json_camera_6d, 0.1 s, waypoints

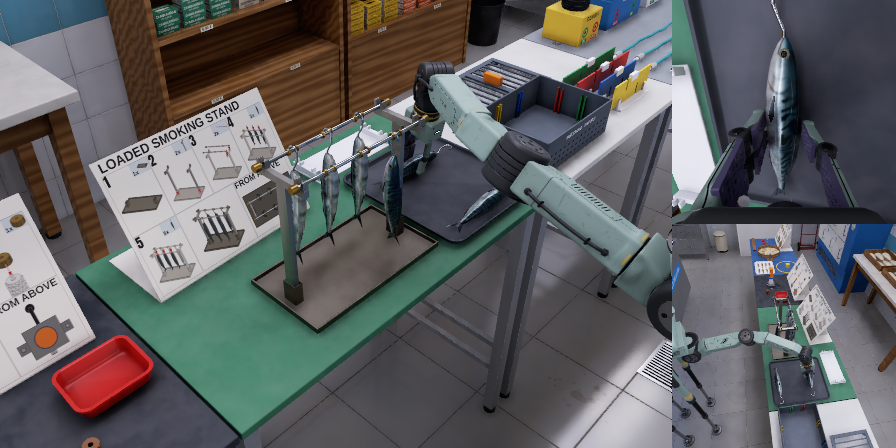R 191 -154 1662, -11 68 73, 66 60 -46, 39. Base. Camera 947, -2 -79 -61
{"arm": {"position": [0.191, -0.154, 1.662], "rotation": [0.742, -0.430, 0.514, 0.661, 0.596, -0.456], "gripper": 0.039}, "base": [0.000, 0.000, 0.000]}

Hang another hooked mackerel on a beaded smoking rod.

{"arm": {"position": [0.221, -0.170, 1.631], "rotation": [0.740, -0.483, 0.467, 0.672, 0.548, -0.498], "gripper": 0.034}, "base": [0.000, 0.000, 0.000]}
